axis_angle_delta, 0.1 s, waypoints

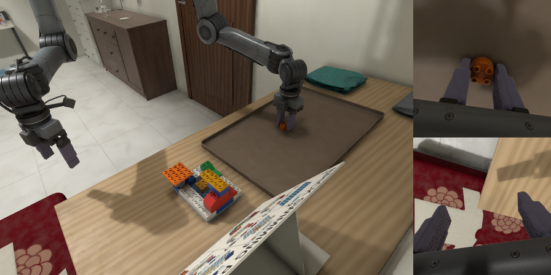R 483 -180 139, 0 0 -100, 50 87 -1, 94. L 300 540 25, 0 0 -100, 82 57 0, 33. Base. Camera 1018 210 560, -79 3 -61, 10 99 -7

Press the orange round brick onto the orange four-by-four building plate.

right position: 0.0 0.0 0.0; rotation: 0.58 0.02 0.82 0.4
left position: 0.0 0.0 0.1; rotation: -0.31 -0.47 -0.83 0.1; gripper: 2.2
base: 0.0 0.0 0.0
